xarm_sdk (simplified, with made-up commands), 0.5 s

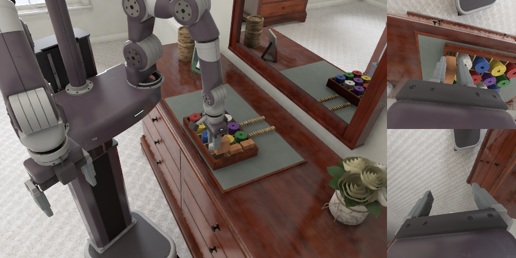R 319 -264 361, 0 0 -100, 0 100 0, 94. L 323 266 136, 3 7 -100, -91 42 0, 28. Base. Camera 761 -384 877, -48 58 -65, 76 65 2
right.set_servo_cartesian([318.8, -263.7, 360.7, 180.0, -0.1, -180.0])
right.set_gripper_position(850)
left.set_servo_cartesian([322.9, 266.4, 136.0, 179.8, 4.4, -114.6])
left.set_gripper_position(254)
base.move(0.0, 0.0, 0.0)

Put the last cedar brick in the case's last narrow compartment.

right.set_servo_cartesian([318.9, -263.0, 360.7, 180.0, -0.1, -180.0])
left.set_servo_cartesian([322.8, 266.5, 121.8, 179.9, 4.4, -114.5])
left.set_gripper_position(201)
base.move(0.1, 0.1, 0.0)
